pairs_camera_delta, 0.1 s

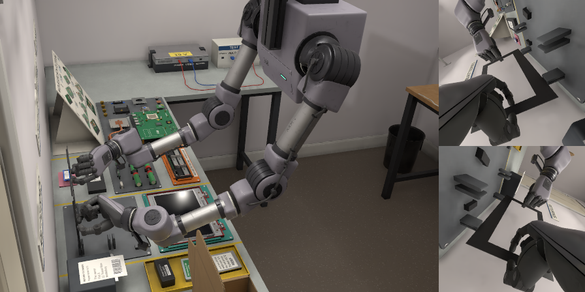R -456 88 1480, -95 26 -14, 25 41 -88, 7, tips 15 31 108, 22 60 110, 5 45 64, -12 41 58, -28 39 53. L -379 208 1282, -92 31 -23, 37 58 -72, 6, tips 15 -32 108, 22 -61 110, 5 -44 64, -12 -42 57, -28 -39 52. Base. Camera 978, 5 -86 -51

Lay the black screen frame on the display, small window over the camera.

R: position x=+14 y=-15 z=-4 rotation rx=+0.9 ry=+1.3 rz=-3.2 grip=-7 thumb thumb_x=+1 thumb_y=+3 thumb_z=-2 index index_x=+0 index_y=-5 index_z=-2 middle middle_x=+0 middle_y=+0 middle_z=+0 ring ring_x=+0 ring_y=-1 ring_z=+1 little little_x=+0 little_y=-1 little_z=+1 | L: position x=+13 y=-15 z=-4 rotation rx=+0.9 ry=+1.8 rz=-2.9 grip=-6 thumb thumb_x=+0 thumb_y=-2 thumb_z=-1 index index_x=+0 index_y=+4 index_z=-2 middle middle_x=+0 middle_y=+0 middle_z=+0 ring ring_x=+0 ring_y=+1 ring_z=+1 little little_x=+0 little_y=+1 little_z=+1 | base forward=+0 left=+0 turn_left=+0.0
